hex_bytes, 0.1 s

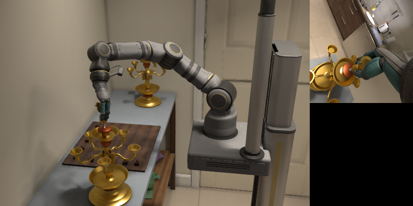R -183 526 1058, -12 99 -2, 23 1 -97, 17, tips 13 24 104, 19 53 105, 5 54 105. Base. Camera 857, -1 42 91, 100 2 0

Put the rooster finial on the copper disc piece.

801805810800800800F8C800800800800800800800800800800800800
